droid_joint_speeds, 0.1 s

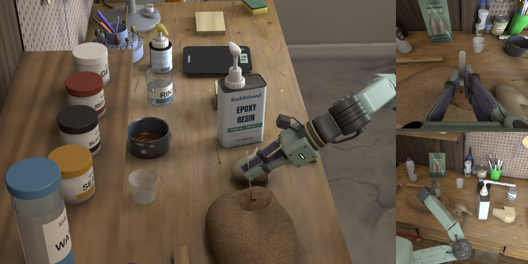R joints 77 95 -64 127 -113 75 56, 760 -84 1048, 81 -2 -59, -3 -100 -1, 8. Torso joints 611. Base. Camera 952 1031 1980, -5 -80 -59, -100 7 0

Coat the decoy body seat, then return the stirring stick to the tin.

[-0.06, 0.03, -0.01, 0.01, -0.02, 0.03, 0.08, 1.00, 0.000, 0.000, 0.000, 0.00]
